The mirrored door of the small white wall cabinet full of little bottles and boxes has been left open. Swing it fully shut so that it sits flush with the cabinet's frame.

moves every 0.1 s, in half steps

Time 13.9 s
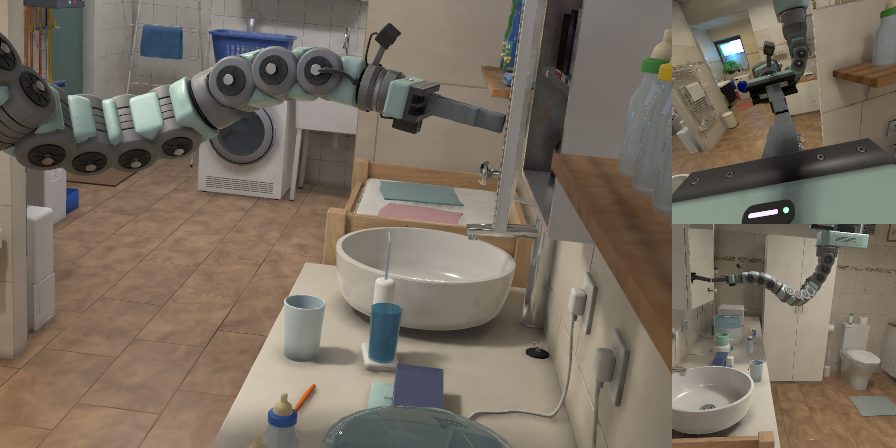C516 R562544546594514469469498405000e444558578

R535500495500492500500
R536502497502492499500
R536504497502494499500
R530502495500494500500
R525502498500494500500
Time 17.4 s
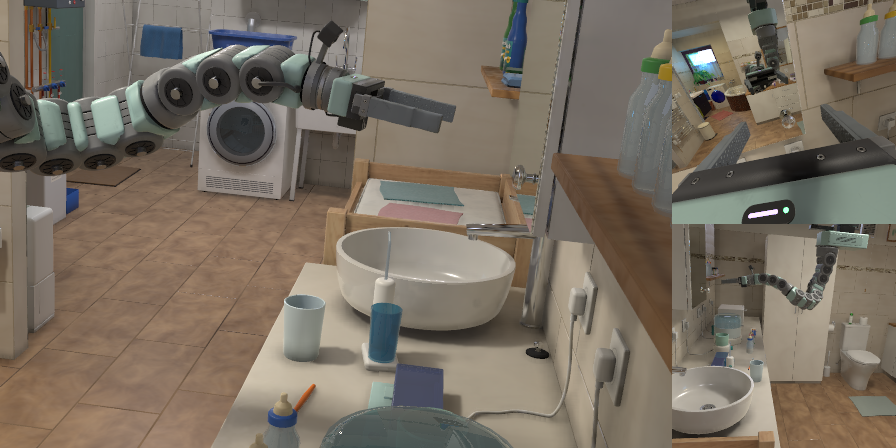C516 R543544548595513473473499404110e428561587

hold
hold
hold
hold
hold
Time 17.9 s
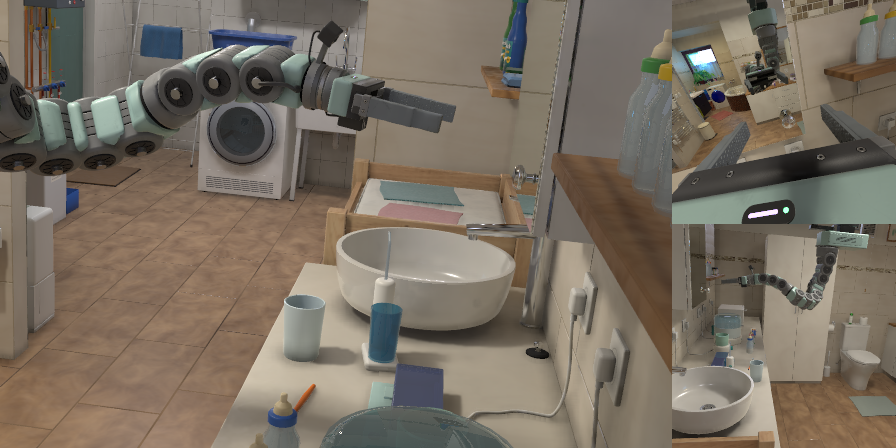C516 R543544548595513473473499404110e428561587

done
